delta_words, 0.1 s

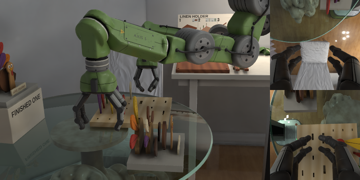R 31 504 1492, -7 93 -37, -99 -1 16, 19, tips 18 -17 146, 18 17 146, -18 17 146, -18 -17 146. L -105 392 888, 0 100 0, 99 1 -15, 79, tips 18 48 147, 18 -47 147, -18 -47 147, -18 47 147. Base. Camera 651, -1 32 95, 100 3 0

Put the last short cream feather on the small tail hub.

R left 14 up 4 away 44 tipaway 10 tipright 2 open 1t500500500i500501500m500501500r500500500 L right 0 open 1t500499500i500499500m500500500r500500500 B500500500
